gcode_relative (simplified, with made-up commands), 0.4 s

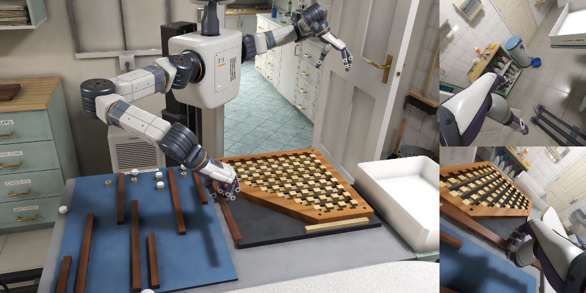R 459 -500 103, 4 2 -100, 67 74 4, 13, tips 15 33 124, 23 60 125, 6 61 125, -10 41 57, -21 40 52. L 451 300 279, 0 0 -100, -96 -30 0, 96, tips 15 12 123, 21 -106 124, 4 -106 125, -13 -107 122, -28 -104 102. Base. Camera 921 -1163 700, -51 72 -48, 81 58 1

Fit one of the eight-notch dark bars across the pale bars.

T1 G91 G1 X40.1 Y83.5 Z0.8 A2.6 B-2.8 C-0.1 S0.0
T1 M100 (ring) 0.5 1.2 -1.0
T1 M100 (little) -0.4 1.0 -0.8
